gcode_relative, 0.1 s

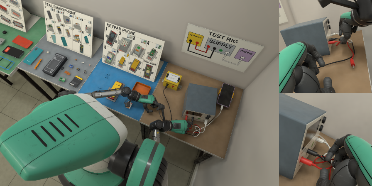R 376 -309 856, 42 -30 -86, 16 -90 40, 8, tips 18 30 106, 18 64 108, 6 43 74, -10 40 66, -21 39 59. L 386 -115 850, -24 -58 -78, -43 78 -45, 13, tips 17 -27 107, 17 -67 108, 6 -43 73, -10 -40 66, -22 -39 59. Base. Camera -41 -231 1988, 40 20 -89, 38 -92 -4

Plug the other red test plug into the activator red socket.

T1 G91 G1 X-0.5 Y0.2 Z0.7 A3.3 B2.0 C1.8 S7.8
T2 G91 G1 X0.0 Y0.0 Z0.0 A0.0 B0.0 C0.0 S13.5
